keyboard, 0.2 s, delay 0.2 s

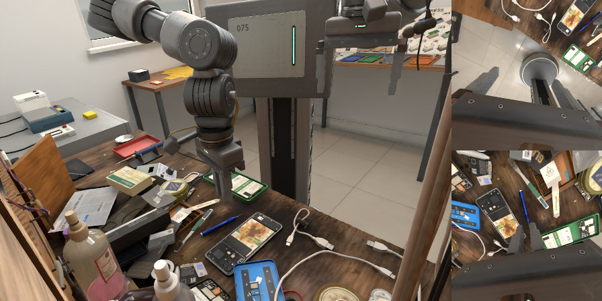R -42 340 458, 0 100 0, -52 0 86, 14. L 226 158 504, 0 100 0, -89 0 46, 110. Base. Camera 425, -5 47 88, 99 11 0

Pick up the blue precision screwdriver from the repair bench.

R> d9 f24 w6
